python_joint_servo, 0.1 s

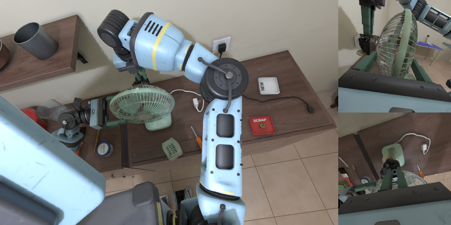R joints 127 29 -87 77 100 -102 -122, 567 -173 318, 2 1 -100, -14 -99 -1, 14. L joints 68 18 -40 98 -72 57 -53, 476 -63 279, -11 -99 -7, -99 11 -3, 94. Torso joints 441. Base. Camera 168 -262 786, 42 5 -91, -26 -95 -18
right.servo_j([2.216, 0.498, -1.510, 1.346, 1.739, -1.778, -2.129])
right.gripper.move(0.014)
left.servo_j([1.179, 0.316, -0.706, 1.707, -1.248, 0.989, -0.924])
left.gripper.move(0.094)
torso.move(0.441)
base.move(0.000, 0.000, 0.000)

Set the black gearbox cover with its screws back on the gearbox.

right.servo_j([2.216, 0.501, -1.511, 1.356, 1.733, -1.773, -2.125])
right.gripper.move(0.009)
left.servo_j([1.179, 0.315, -0.706, 1.707, -1.250, 0.986, -0.922])
